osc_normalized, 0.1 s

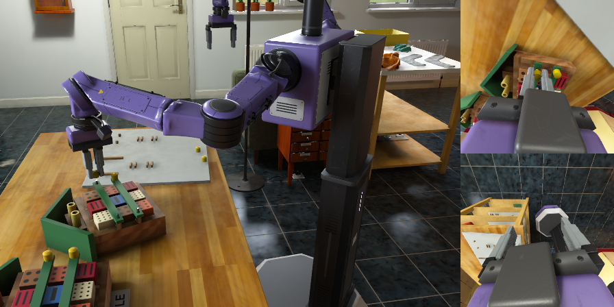R 529 -244 278, 0 0 -100, -62 -79 0, 94. L 360 622 116, 0 0 -100, -46 -89 0, 15. Base. Camera -406 1239 596, 47 -78 -42, -86 -52 0

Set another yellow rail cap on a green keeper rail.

[0.000, 0.000, 0.000, 0.000, 0.000, 0.000, -1.00, 0.005, 0.001, -0.018, 0.000, 0.000, 0.000, 1.00, 0.000, 0.000, 0.000]
